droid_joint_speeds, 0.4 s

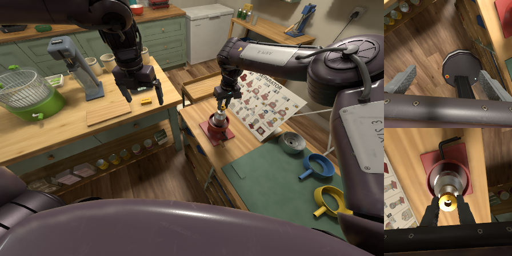R joints 107 4 -127 55 -69 34 -62, 621 -90 219, 0 -1 -100, -42 91 -1, 29. L joints 145 39 -131 107 -77 38 147, 462 223 373, 0 0 -100, 0 -100 0, 110. Torso joints 780. Base. Camera 130 10 691, 58 7 -81, 12 -99 0

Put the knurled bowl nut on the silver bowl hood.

[-0.01, -0.01, 0.00, -0.01, 0.01, -0.01, 0.00, 0.81, 0.00, 0.00, 0.00, 0.00, 0.00, 0.00, 0.00, 0.00, 0.000, 0.000, 0.000, 0.000]
